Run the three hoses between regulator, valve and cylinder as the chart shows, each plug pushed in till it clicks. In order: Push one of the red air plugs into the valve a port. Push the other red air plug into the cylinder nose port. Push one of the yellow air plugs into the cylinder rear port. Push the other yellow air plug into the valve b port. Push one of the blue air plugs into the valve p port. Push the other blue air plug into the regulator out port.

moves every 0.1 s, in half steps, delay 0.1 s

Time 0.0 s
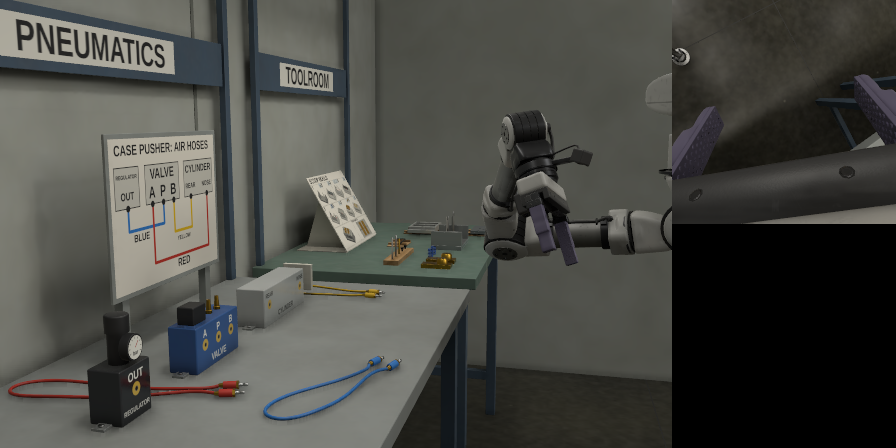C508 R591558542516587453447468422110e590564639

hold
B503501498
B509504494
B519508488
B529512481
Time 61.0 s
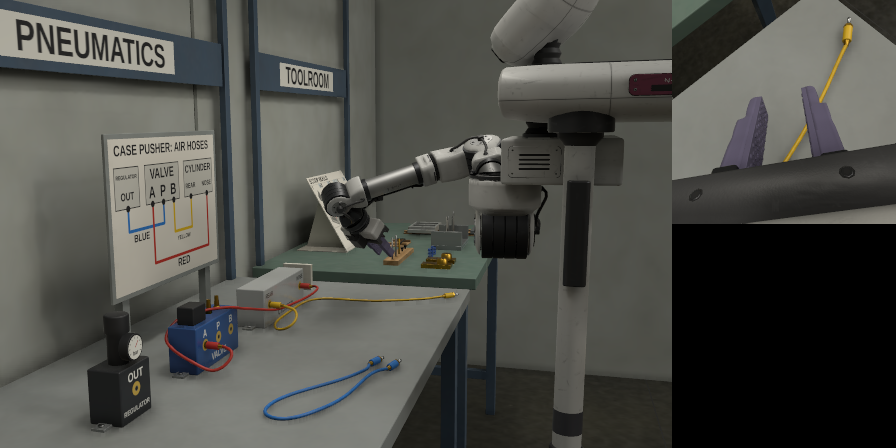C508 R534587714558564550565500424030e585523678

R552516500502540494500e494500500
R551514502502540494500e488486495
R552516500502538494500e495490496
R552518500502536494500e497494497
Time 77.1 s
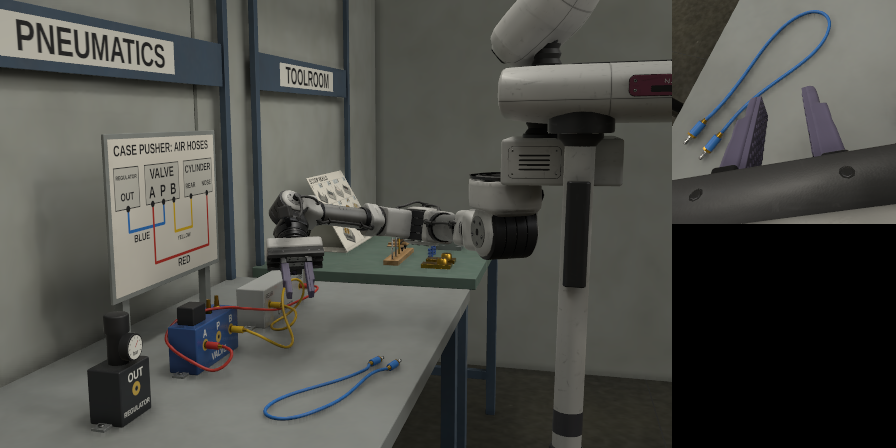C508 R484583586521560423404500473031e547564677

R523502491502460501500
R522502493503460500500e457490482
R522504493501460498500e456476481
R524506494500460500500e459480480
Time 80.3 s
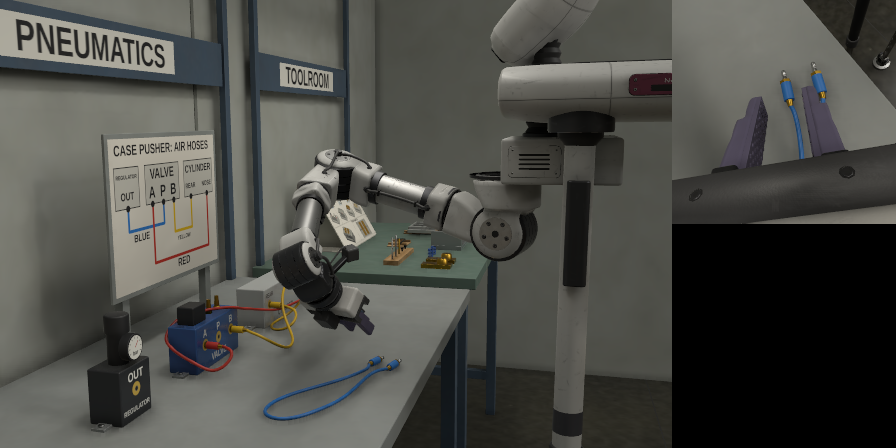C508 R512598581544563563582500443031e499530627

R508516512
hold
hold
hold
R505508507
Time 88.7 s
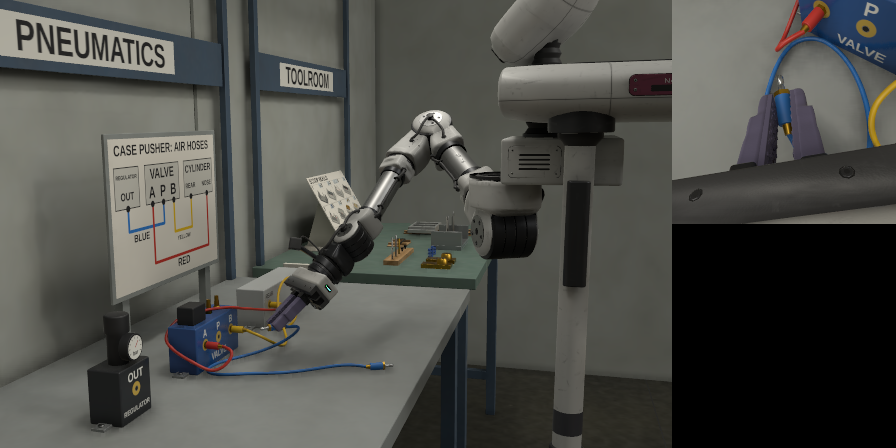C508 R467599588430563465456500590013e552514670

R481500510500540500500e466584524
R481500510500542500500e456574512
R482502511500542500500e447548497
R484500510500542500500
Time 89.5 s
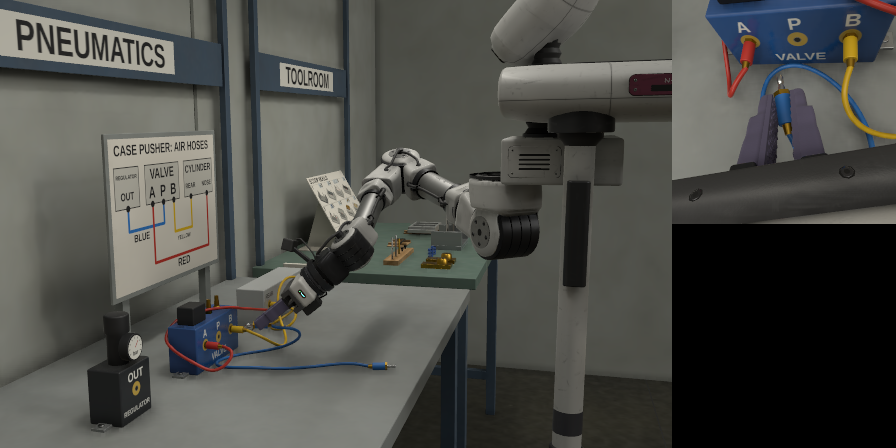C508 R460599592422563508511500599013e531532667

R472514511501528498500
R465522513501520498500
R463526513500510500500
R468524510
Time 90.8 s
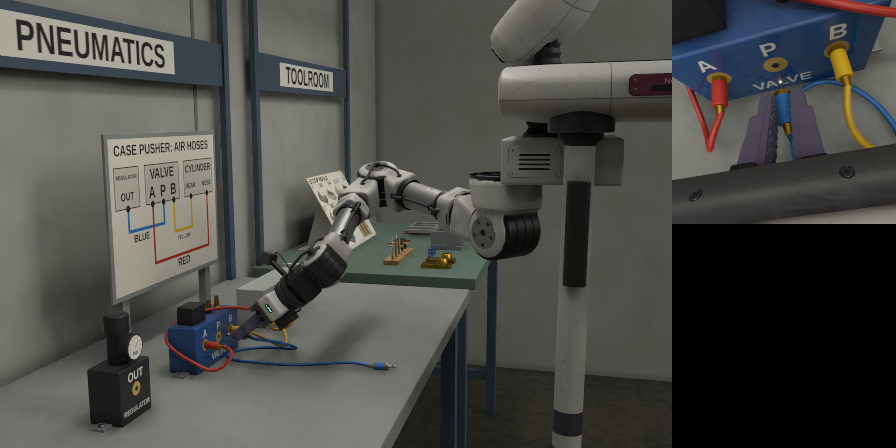C508 R449606596425563523529500596013e522538661

R485504503
R485502503
R486500504
R486500504
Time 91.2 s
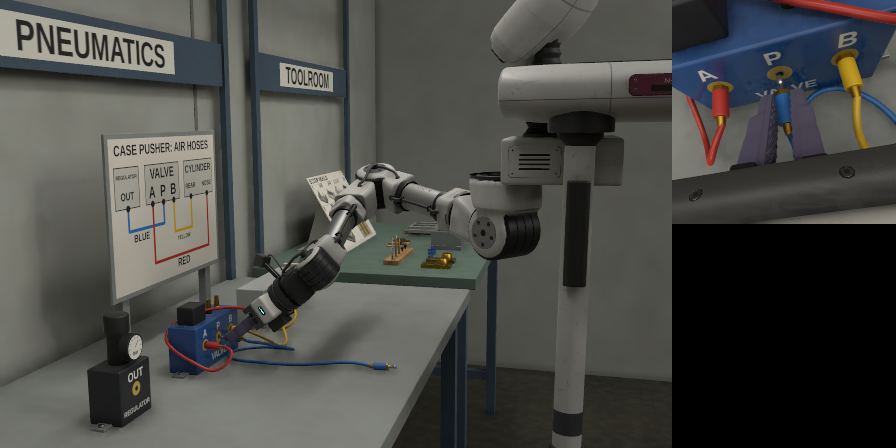C508 R446606596426563523529500596013e521538661

R489500504500502500500
hold
hold
hold
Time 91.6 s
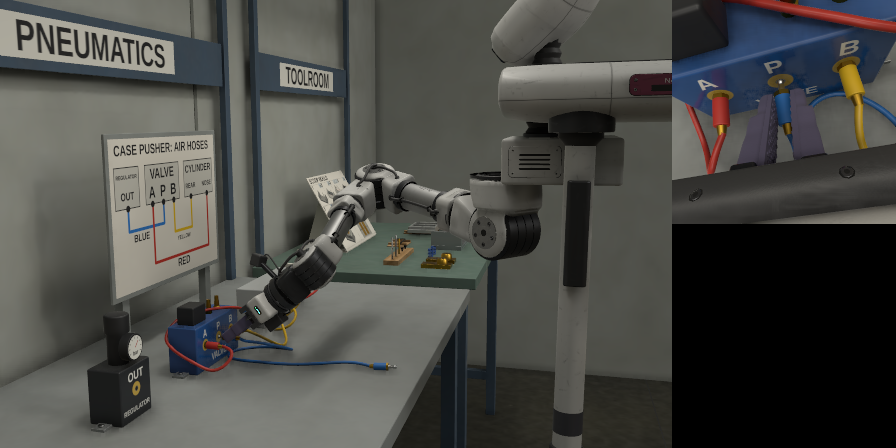C508 R445606597426563523530500595013e521538661

R493500502
R486500504
R480500504
R480500504
R479500506
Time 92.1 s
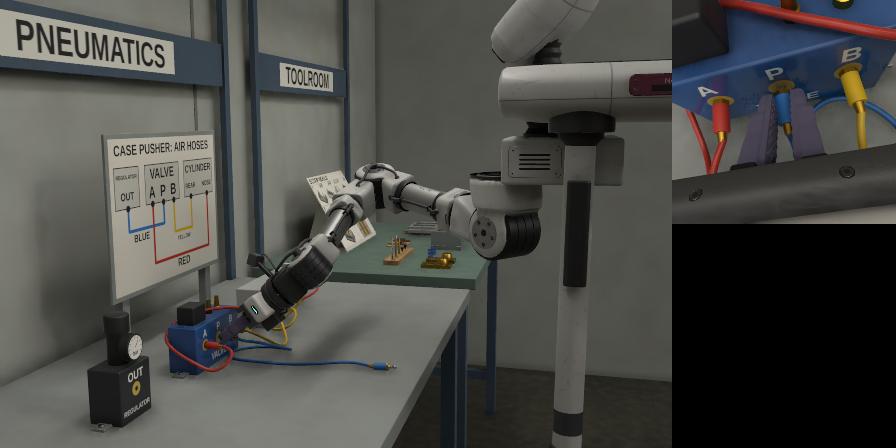C508 R444606597426564523530500595013e521538661

R476500506
R479500506
R486500504
R490500502
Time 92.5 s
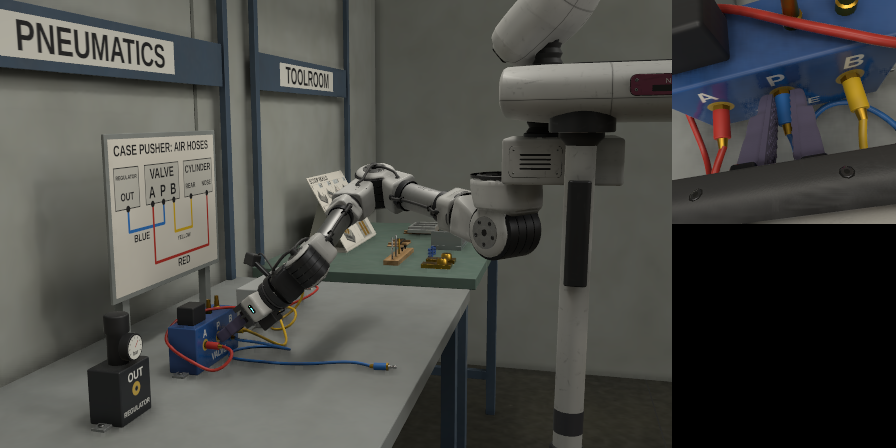C508 R443606597427564523530500595013e521538661

R497500500
R501500498
R504500498
hold
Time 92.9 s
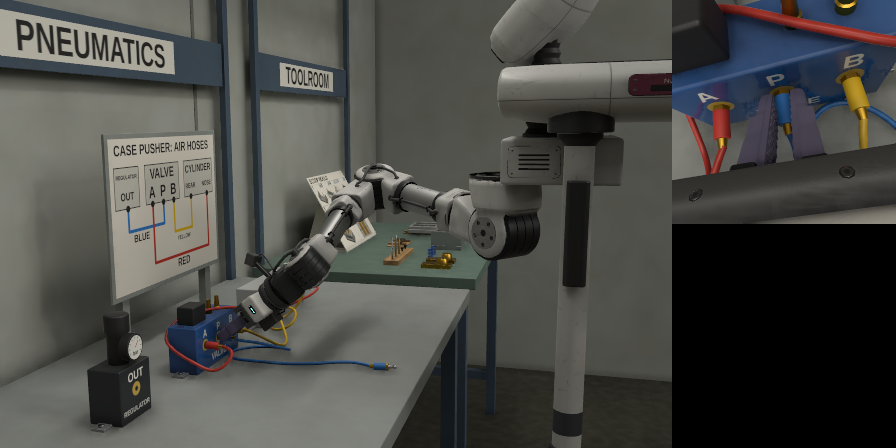C508 R443606597426563523530500595013e521539661

hold
hold
R504500498500500500518
hold
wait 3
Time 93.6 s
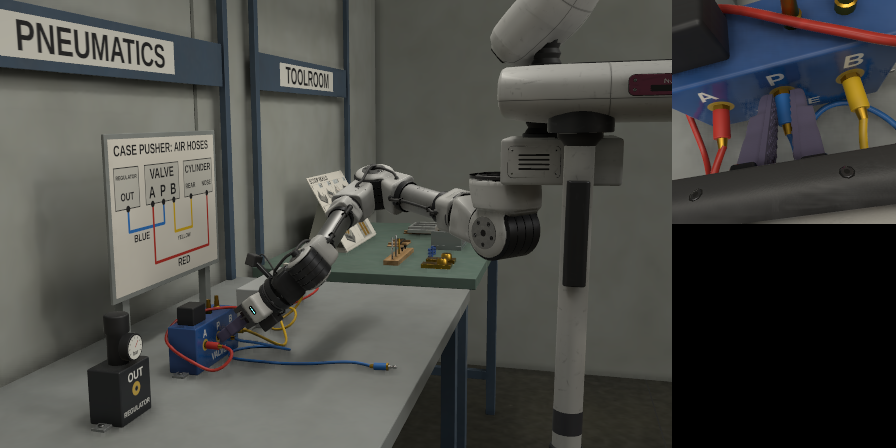C508 R443606597425563523530500595025e521539661

hold
R500498500
R507486498
R517470496
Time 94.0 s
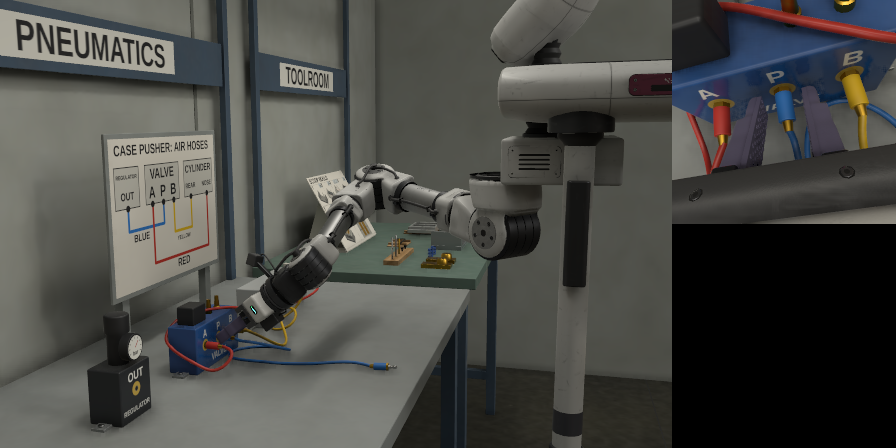C508 R444605597426563523530500595031e521538661

R528458495500508500500
R534456497500520500500e492470485
R531468500500530500500e477478472
R526482504500536500500
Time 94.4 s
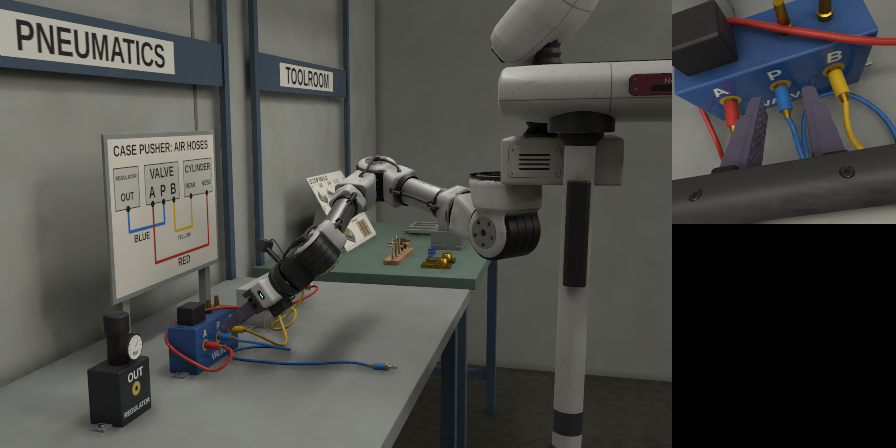C508 R450597596429563532541500591031e520533658

R523492504500540497500
R523496504500542497500
R525496505500542500500e463500460
R525496505500540500500e468474451
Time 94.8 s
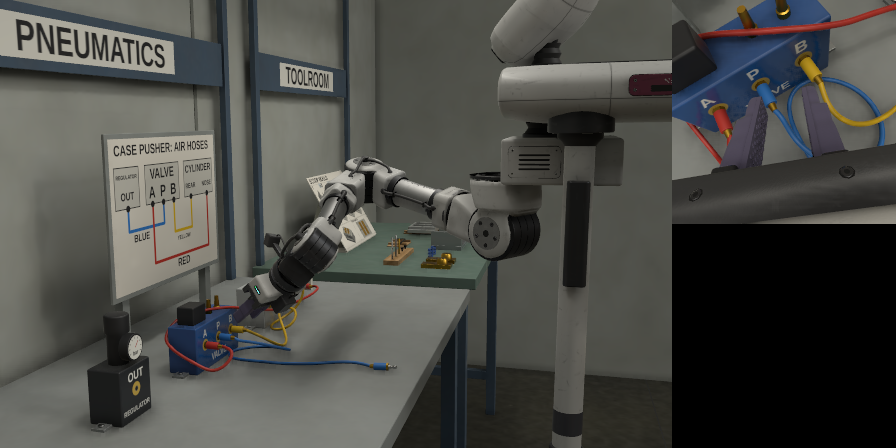C508 R455596597441563550565500576031e513534651

R525496505501540498500e472454447
R524494502501540498500e475462449
R524496502500540500500e479466451
R526496504500540500500e483476459
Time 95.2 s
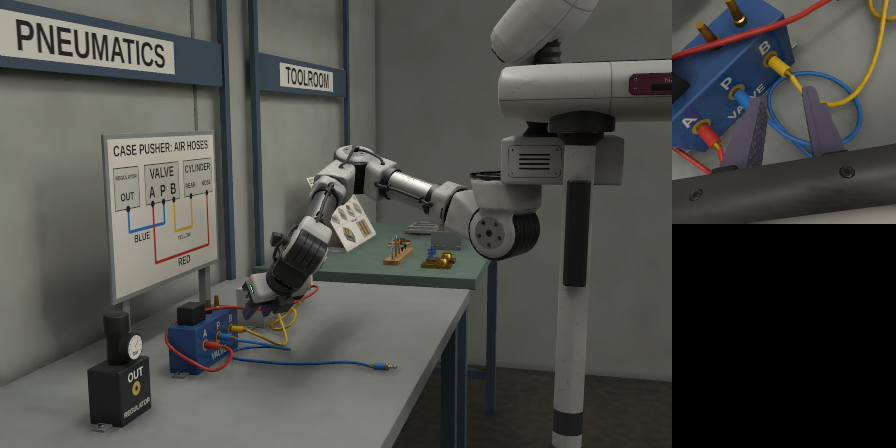C508 R460595598458563565584500554031e508526641

R526494504500540500500e483484462
R526496501501540498500e486480464
R526496501501540498500e489476464
R528494501500540500500e493472465
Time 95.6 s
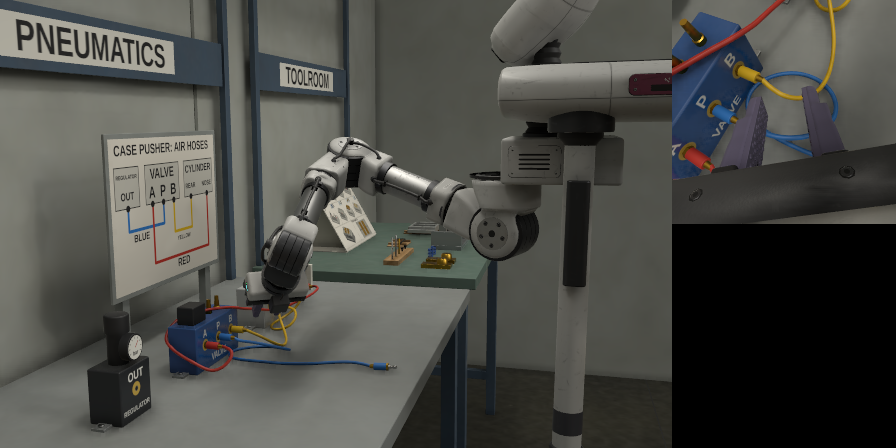C508 R465594599478563575596500528031e505522633

R528494501498540499500e494484474
R527494499498540499500e492500482
R527496499500540500500e491510489
R527496499500540500500e494504489
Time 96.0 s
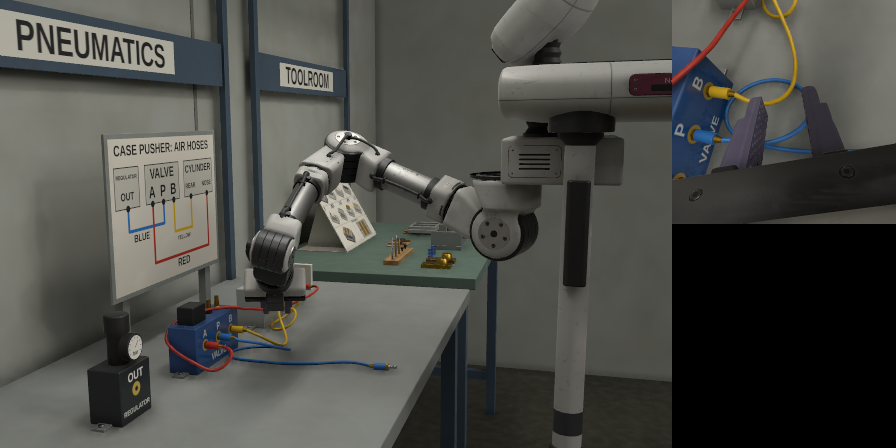C508 R471592598500563577600500500031e503520629

R527498499500540500500e496496486
R525498498500540500500e499490486
R527498497500540500500e499492489
R527498497498540499500e500496494
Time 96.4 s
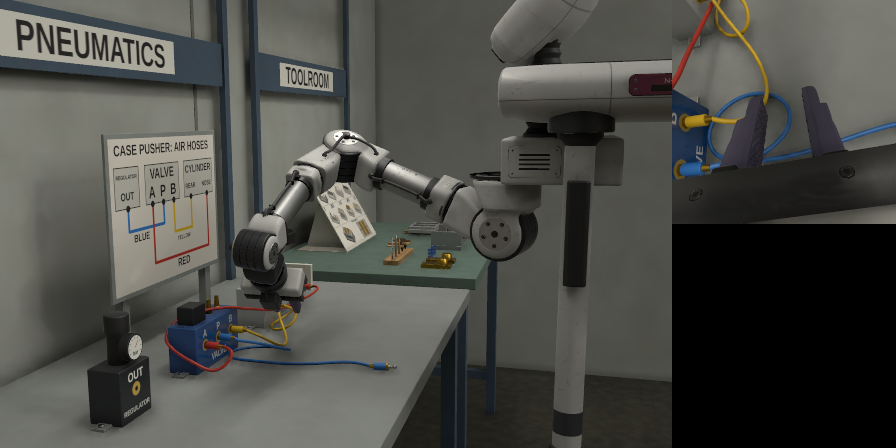C508 R477592598522563574596501471031e503519627

R525498495498540499500e500498500
R525500495500540500500e500502503
R525500495501540498500e500504506
R525502495501540498500e502504510
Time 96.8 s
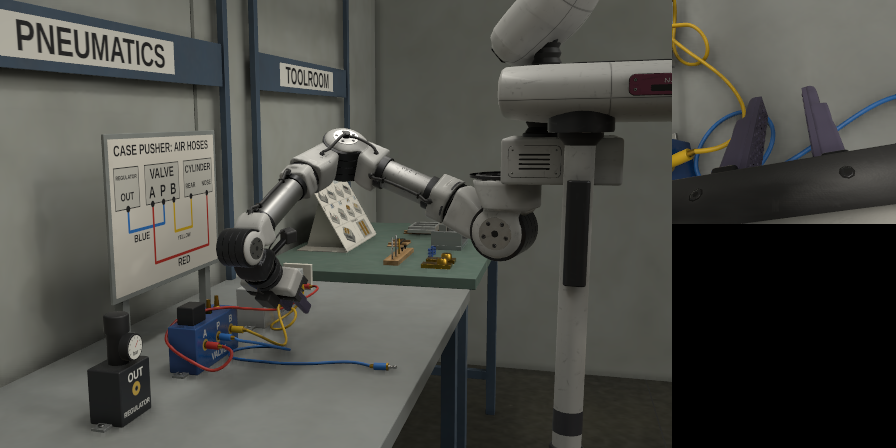C508 R482592597543563565584500445031e503519627

R526502494500540500500e504504514
R526502494500540500500e507504516
R524500494500540500500e510500519
R524500494500540500500
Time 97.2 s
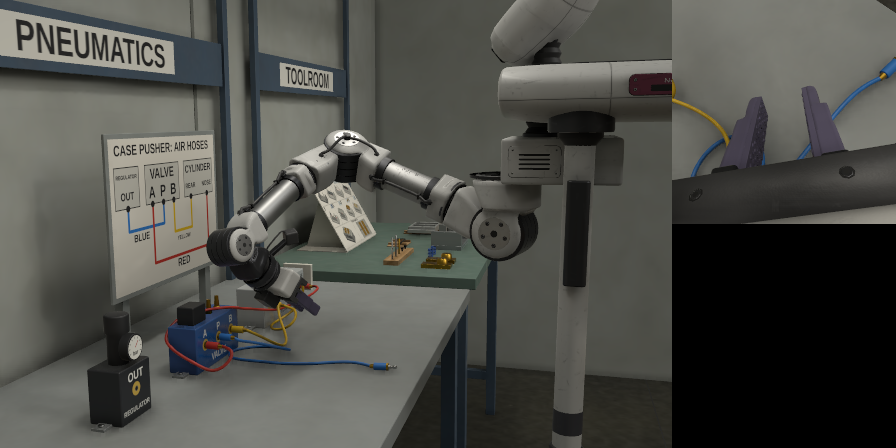C508 R487592595559563550565500424031e504520630

R525502492498540499500
R523502491498540499500e513514535
R522500493500540500500
R522502493500540500500
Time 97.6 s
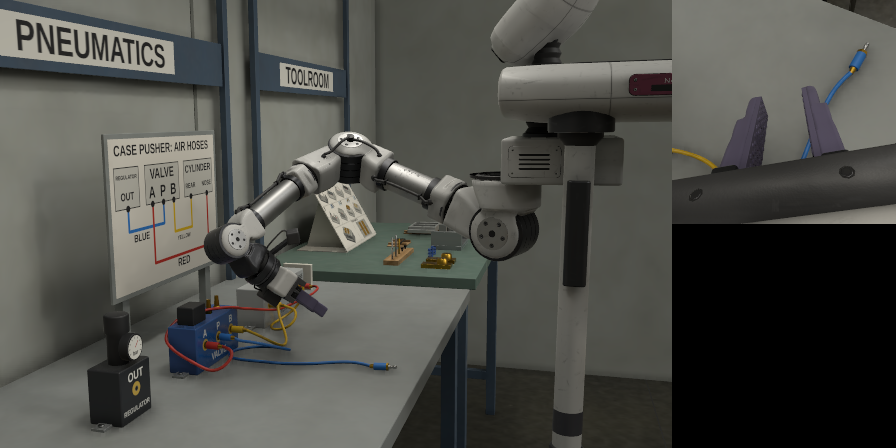C508 R492592594571563531540500408031e507521636

R523502491500540500500
R522502490500540500500e521510539
R519500490500540500500e523520546
R519502490498540499500e528520548
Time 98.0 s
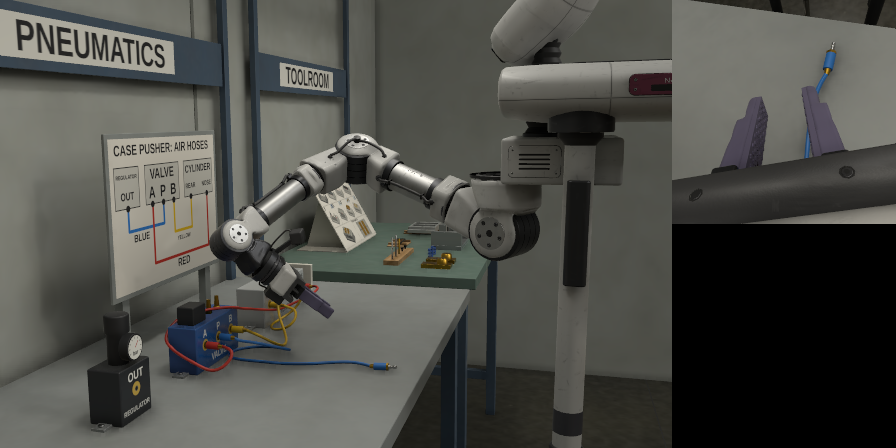C508 R496593592577563510513500401031e511523644

R519502490498540499500e532524551
R521502491500540500500e535524551
R521504491500540500500e538528554
R522508490500536500500e538532551
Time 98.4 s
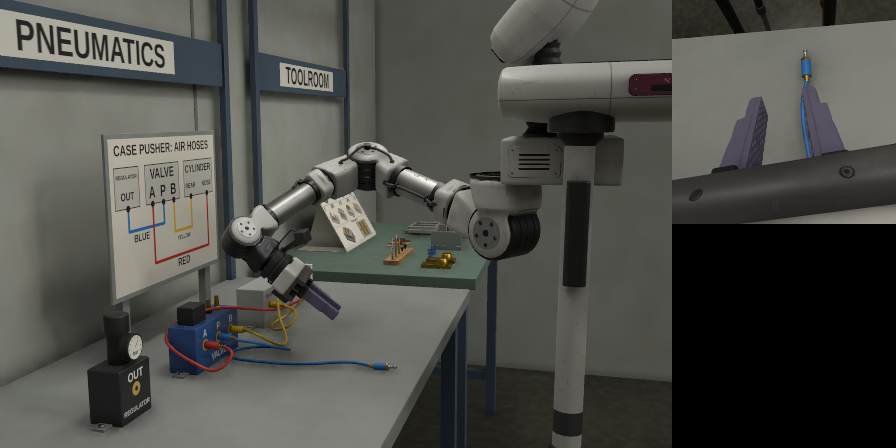C508 R500593590577563487484500401031e518528655

R523516491500524500500e528530538
R523520491500512500500e517516520
R515514495
R507506498
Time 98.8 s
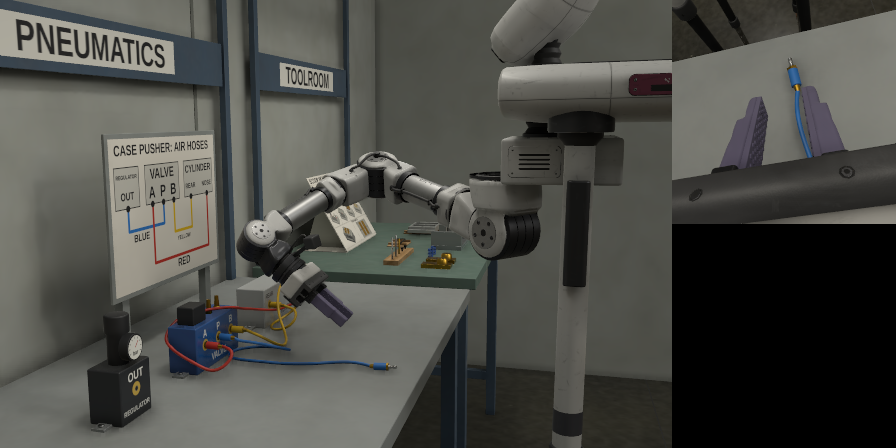C508 R505596588575563479473500404031e522532660

hold
hold
R511510496
R525522490500498500500
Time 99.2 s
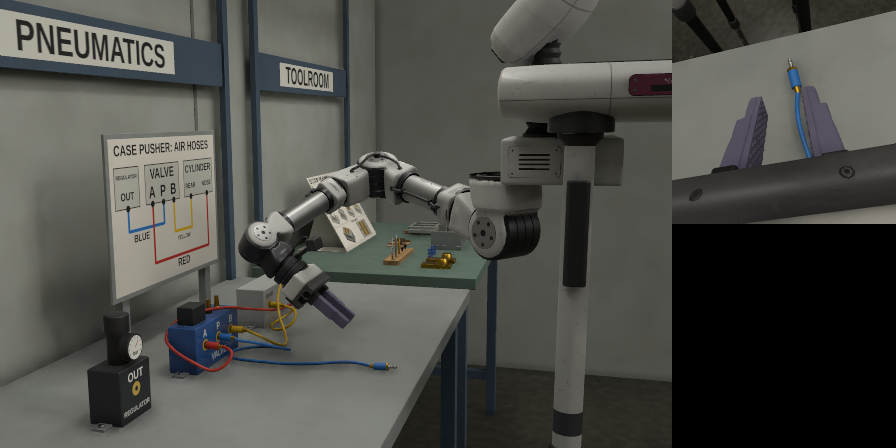C508 R506597588575563479473500404031e522532660

R545540481500494500500
R561554476500492500500e496522505
R561556476500494500500e493520499
R545548481500496500500
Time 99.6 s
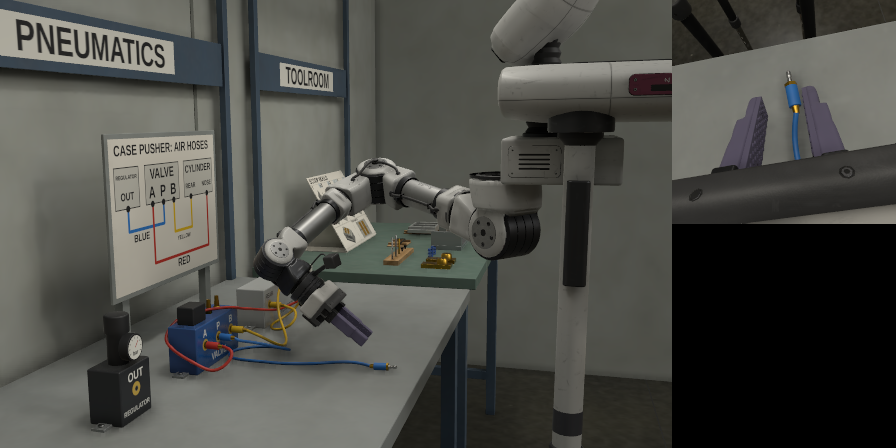C508 R516607583576563482477500403031e521536661

R529538488499496502500
R514532493
R505530497
R501526498
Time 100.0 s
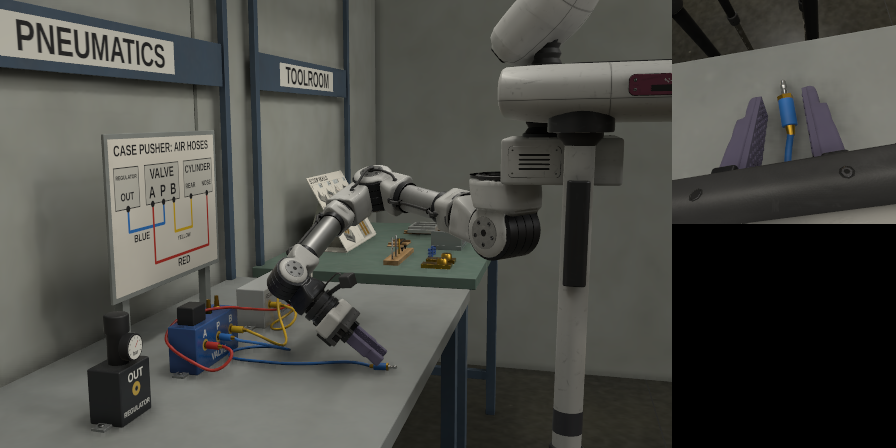C508 R520615582576563483479500402031e520541660

R500516500
hold
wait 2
R500500500500500500469
hold
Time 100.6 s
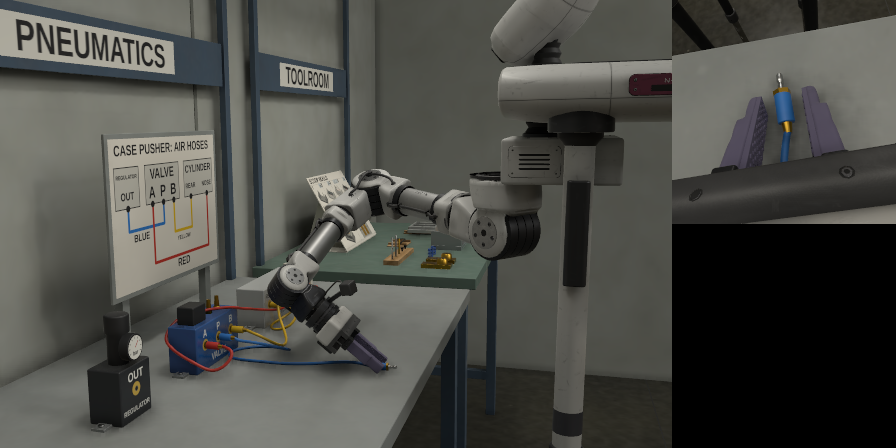C508 R520617582576563483478499402031e520542660

hold
hold
hold
hold
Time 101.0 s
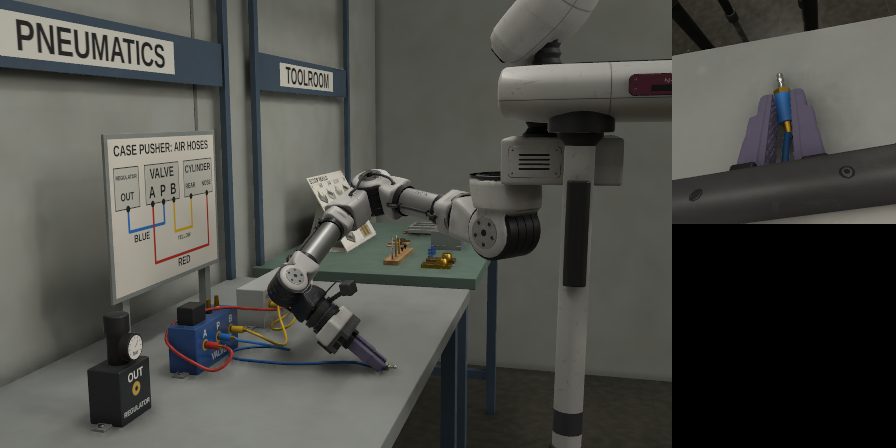C508 R520617582576563483479500402013e520542660

R500490500
R500476500
R497462500500498500500e504474498
R496452499500494500500e499468492
R488452492501484498500
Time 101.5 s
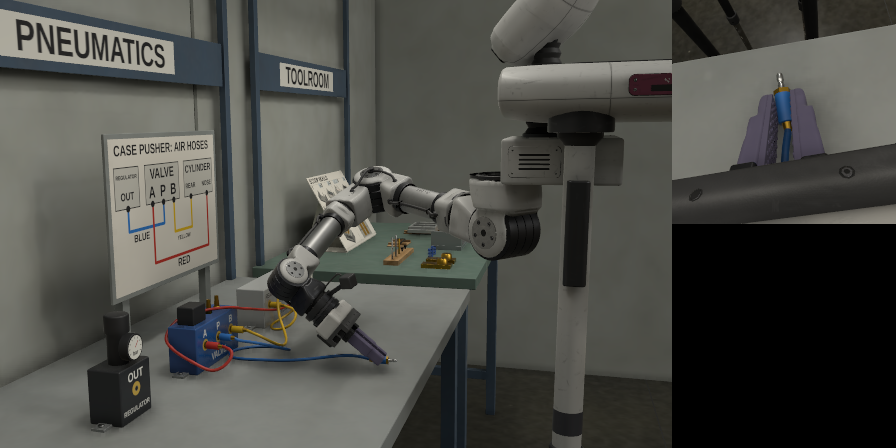C508 R520611581576563484479499402013e520537660

R479464487501474498500
R472480484500466500500
R469490481500462500500
R469494481500460500500
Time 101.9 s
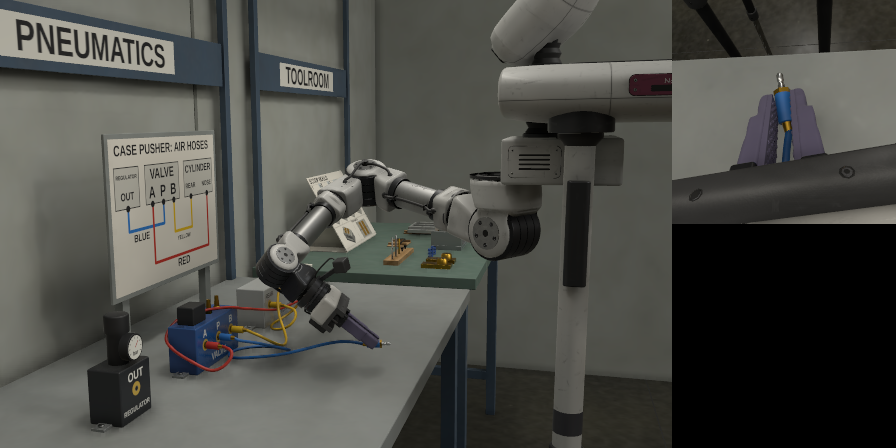C508 R516604579577563499499500400013e511536650

R467494480500460500500e450502433
R467494480500460500500e455500435
R466494478500460500500e458502432
R464494480500460500500e462502433
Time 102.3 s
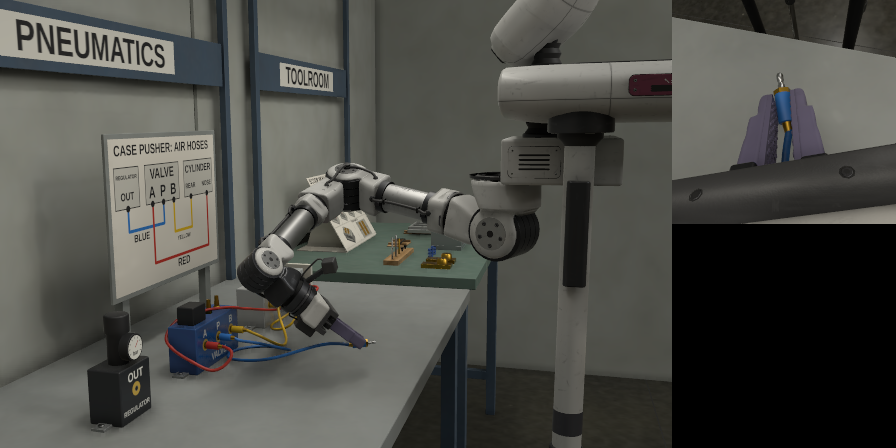C508 R509603575575563521527500404013e502537637

R464494480500460500500e469480429
R464494480502460501500e473472424
R464494480502460501500e478464421
R463494479500460500500e484464423
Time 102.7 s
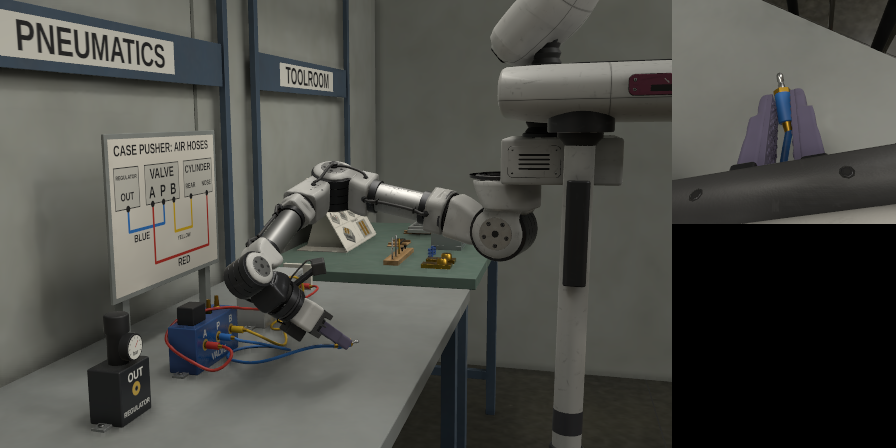C508 R501602570566563541553500415013e496533621

R463494479500460500500
R463494476499460502500e489484436
R461494477499460502500e494476434
R461494477500460500500e495480438
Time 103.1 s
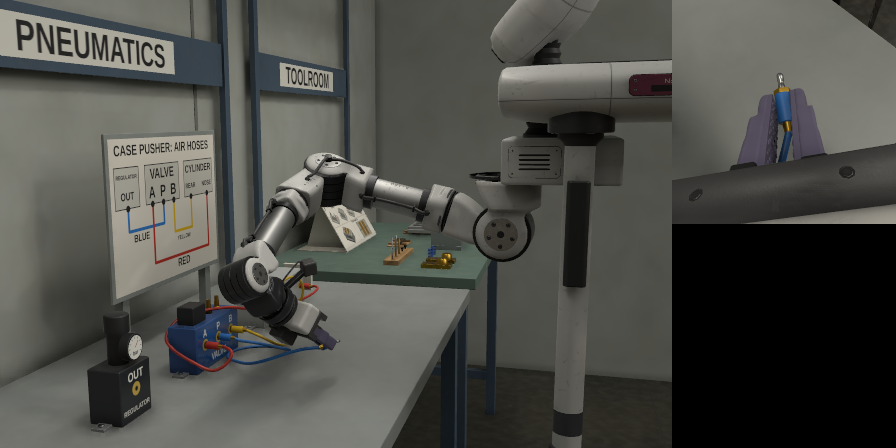C508 R494600566552563558575499434013e494528607

R461494477500460500500e495494448
R460496476500460500500e495502454
R461496475499460502500e499494455
R461496475500460503500e502488454
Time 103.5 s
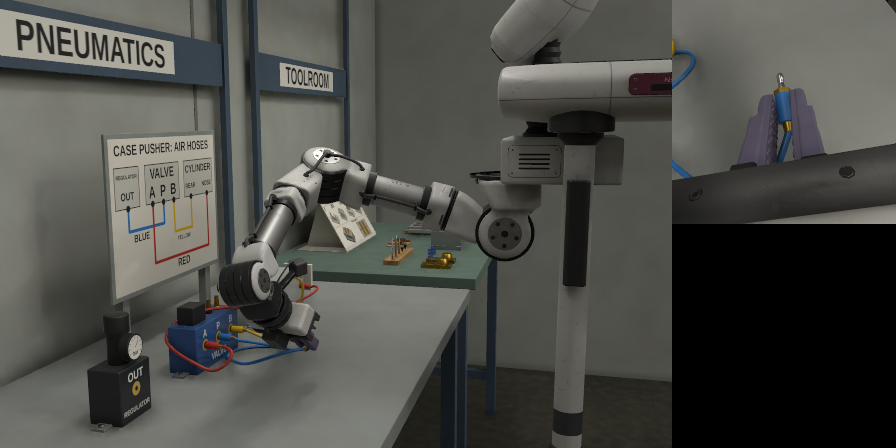C508 R485599561534563570590499457013e493527597

R461496475500458503500e502490457
R461498475500458500500e502494464
R460498473500460500500e502496467
R459498470500460500500e503496471
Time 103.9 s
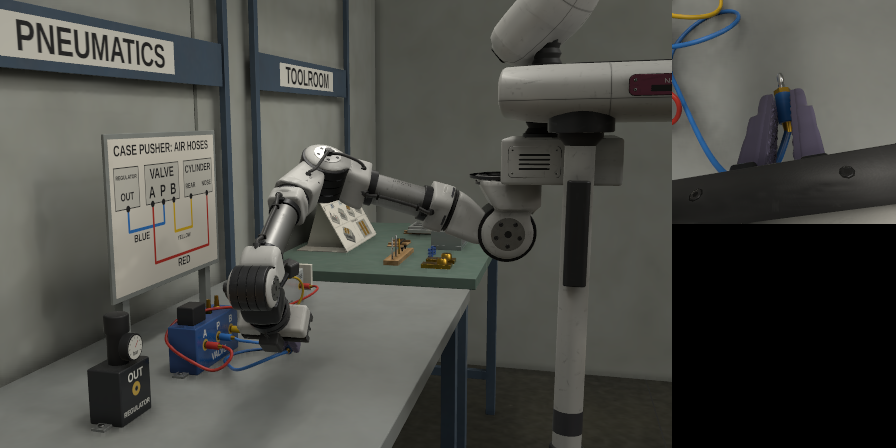C508 R477599556512563577599500485013e493526589

R459500470499460502500e504496474
R461500472499460502500e504494480
R461500472500460500500e504492483
R459502470500460500500e504492483
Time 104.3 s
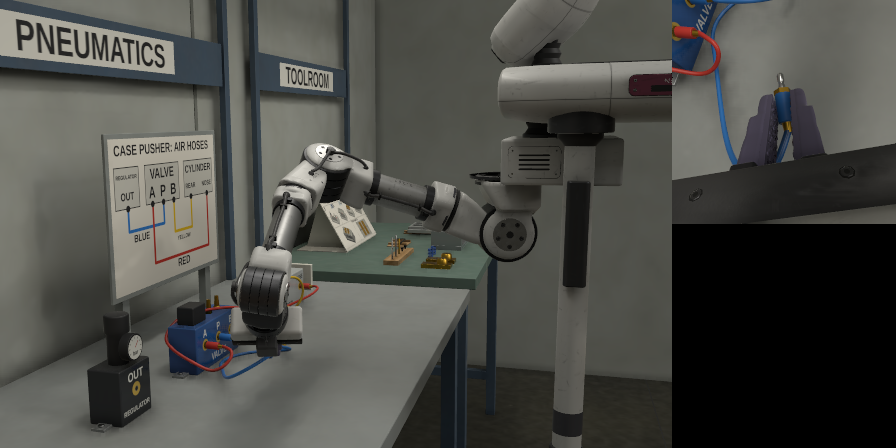C508 R469598550489563577599500514013e494525584

R459502470500460500500
R461500469500460500500
R462500467500460500500
R462500467499460502500
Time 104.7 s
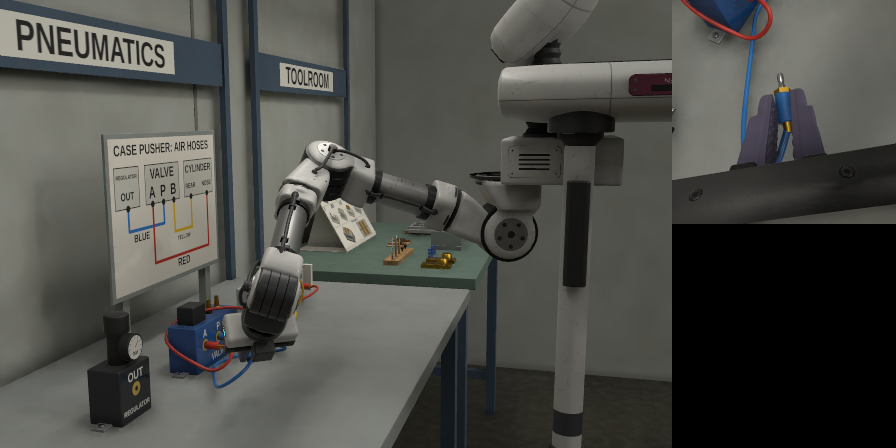C508 R460599544468563571591500541013e495524582

R461502469497458500500
R461500469497458500500e505484504
R462500467500460500500e506484502
R463500466500460500500e499498510
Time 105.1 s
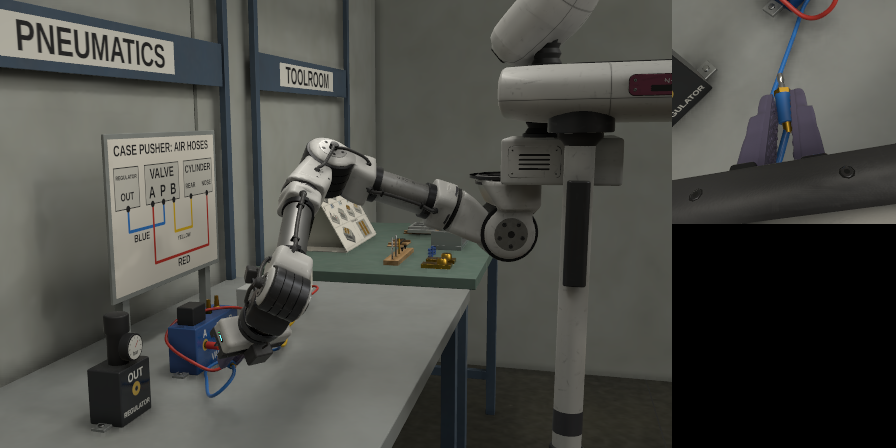C508 R452599538449563559576500565013e496521582

R463502466500460500500e492516522
R463500466497460500500e490520531
R463500466499460502500e488526532
R463500466499460502500e492518530
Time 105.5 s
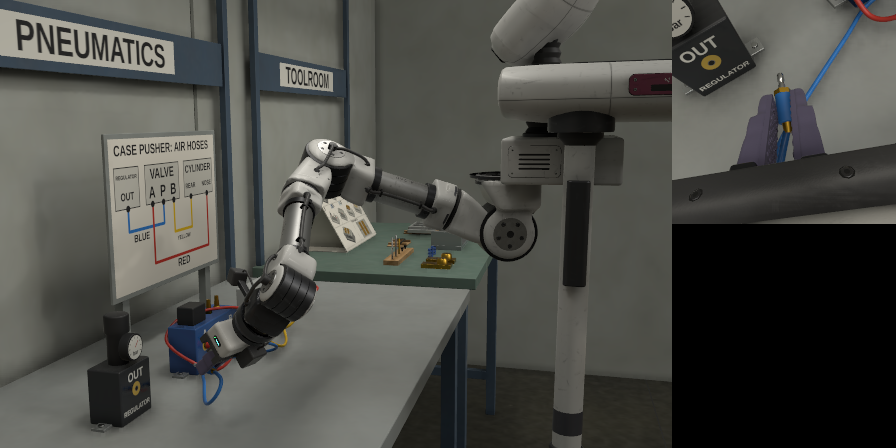C508 R445599531435563542554500584013e494525588

R464506469500464500500e493516526
R460512476500470500500e493518523
R457520489497478500500
R457526498497488500500
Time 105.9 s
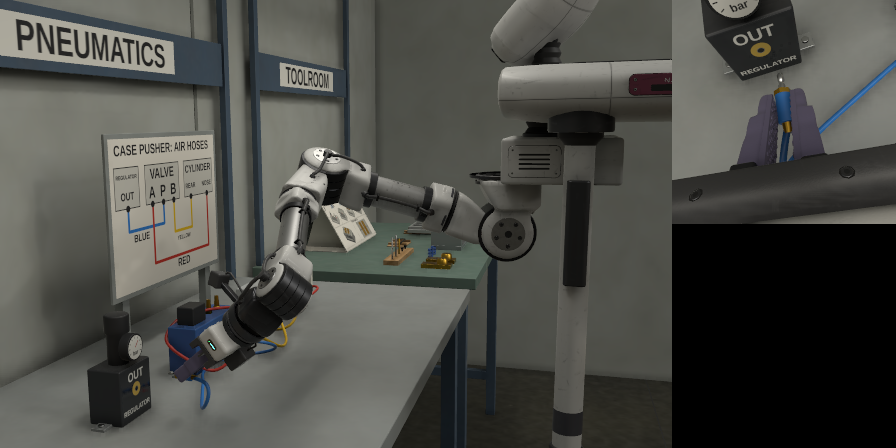C508 R436601525427563526533500594013e492529592

R464526506500494500500
R474520506
hold
hold
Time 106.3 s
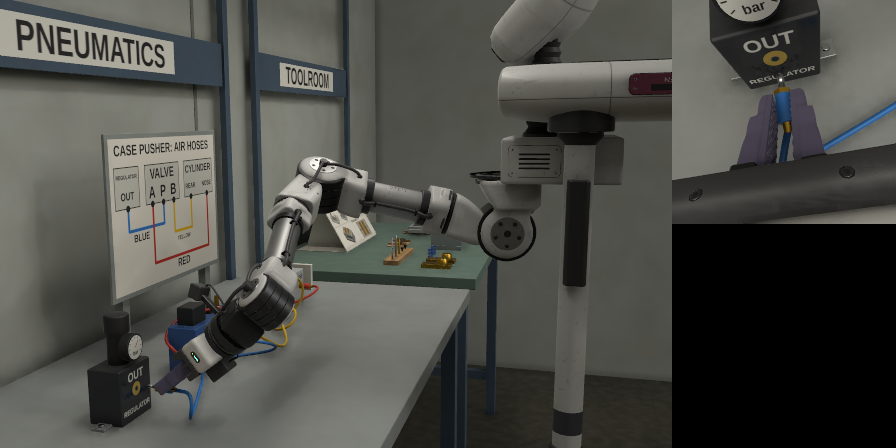C508 R430605526426563522529500596013e492532593

hold
hold
R493502499498500499500
R487504500497500497500
R484504500
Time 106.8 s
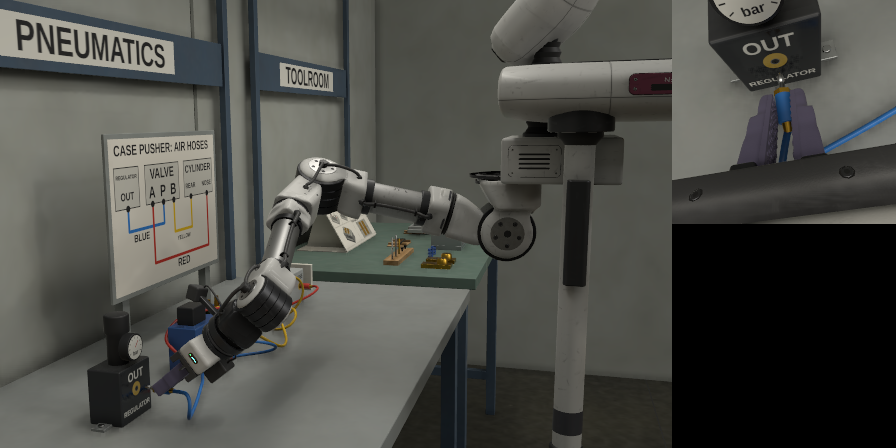C508 R429605526426563522529500596013e491532593

R486502501
R485500503501500498500
R485500505
R486500504
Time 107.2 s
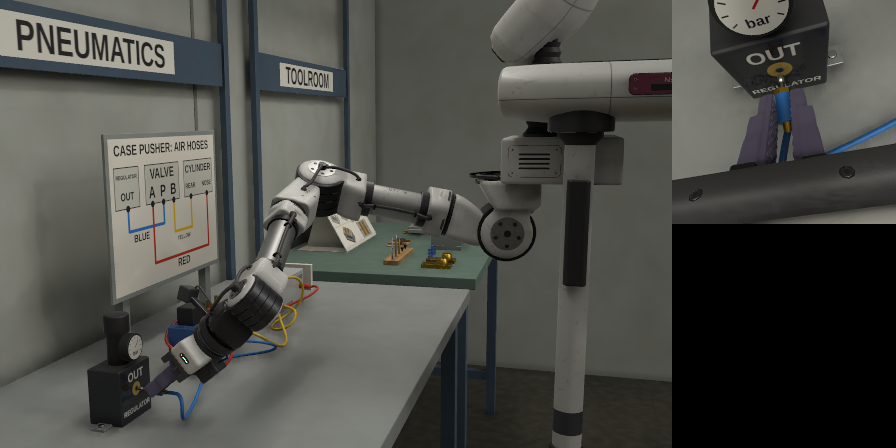C508 R426606526427565522529500596013e491533593

R489500504
hold
hold
hold
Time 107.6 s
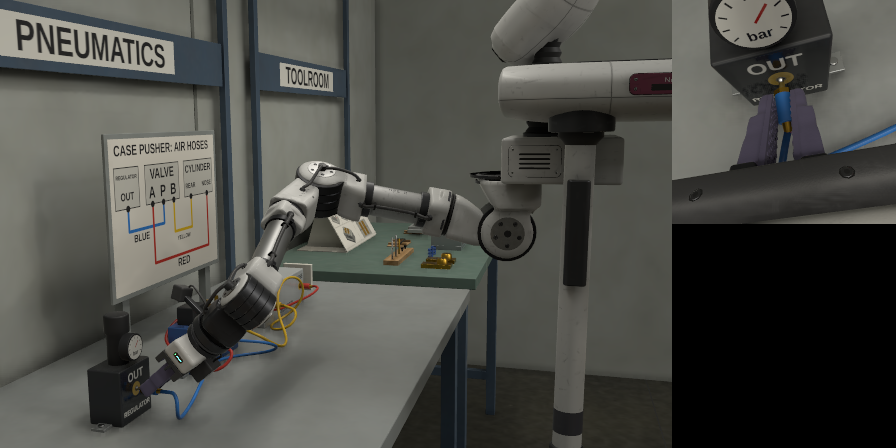C508 R425606527427565522529500596013e491534593

R493502502
R486502504
R482500506
R479500506
R478500507
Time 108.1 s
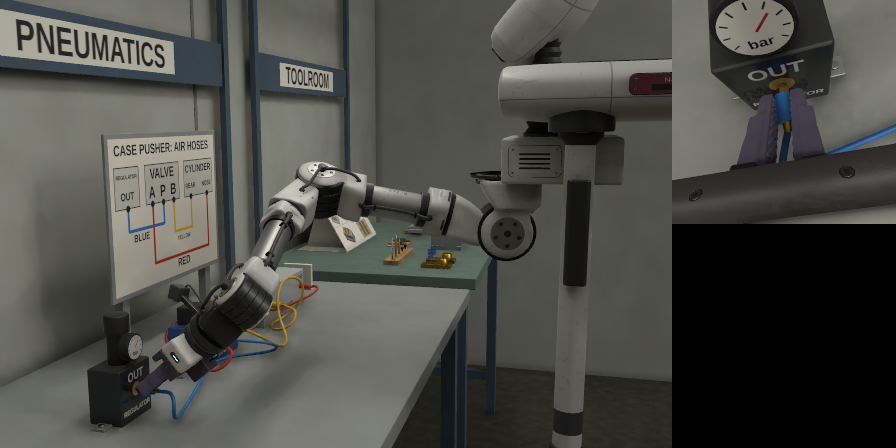C508 R423605527428565522529500596013e491534594

R476502506
R479502506e502496501
hold
R492502503
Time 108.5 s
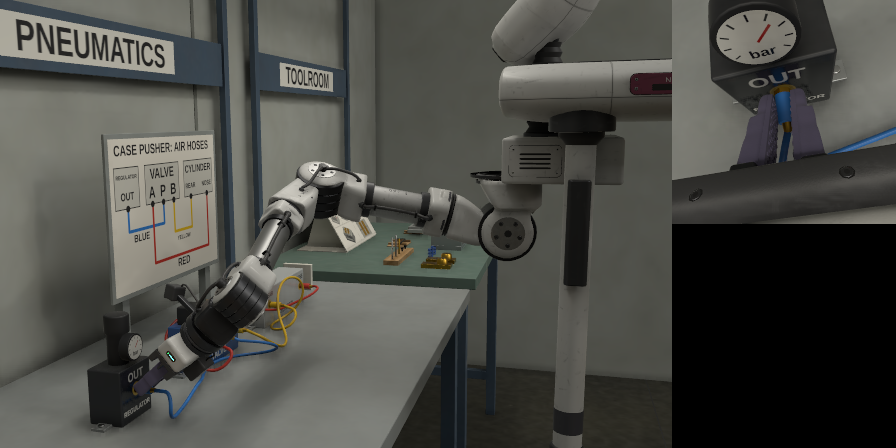C508 R422605528428566522529500596013e491534593

R497502500
R503500500
R504500498
hold
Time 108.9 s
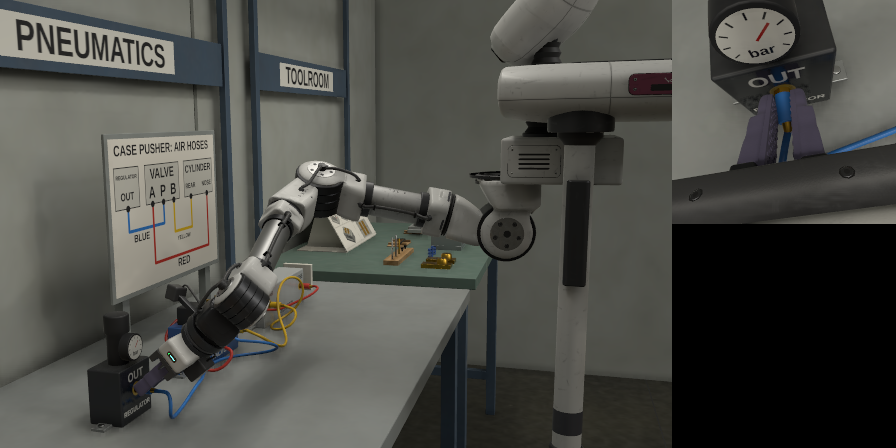C508 R422606528427564522529500596013e491533594

R504500498500500500500
hold
hold
R504500498500500500518
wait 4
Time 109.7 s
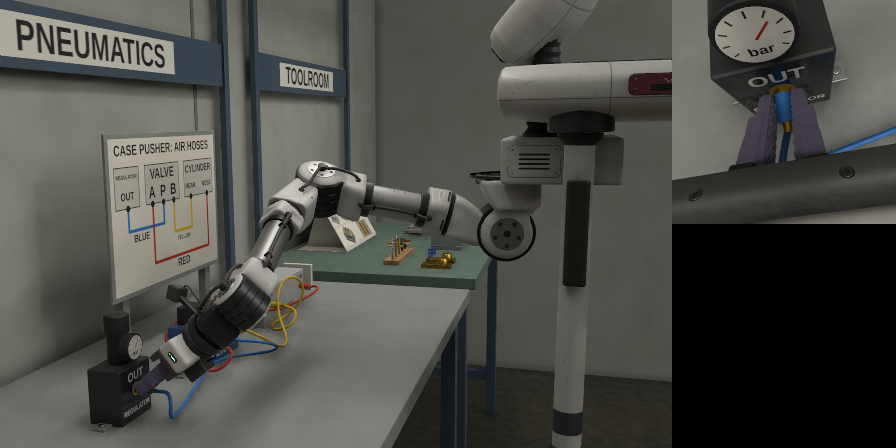C508 R422606527427564522528500596028e491533594

hold
R503494500
R510482498
R520464498
